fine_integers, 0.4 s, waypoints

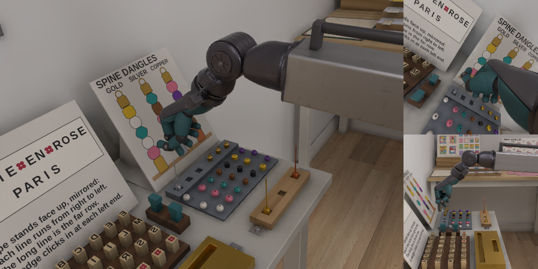R 758 391 896, -5 12 -99, 93 38 0, 0, tips 44 72 93, 20 43 113, 6 31 96, -8 27 80, -18 28 68. Base. Camera 186 635 1300, 76 -39 -51, -51 -85 -11
75761,39053,89573,-16890,-25186,-1093,0,4419,7159,9264,1960,4261,11286,597,3149,9573,-809,2651,7968,-1816,2808,6801,0,0,0

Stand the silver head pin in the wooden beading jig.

75612,39011,88151,-16854,-25134,-1165,17,4419,6959,9364,1957,4274,11290,598,3149,9532,-806,2647,7954,-1817,2802,6801,3,-6,-2
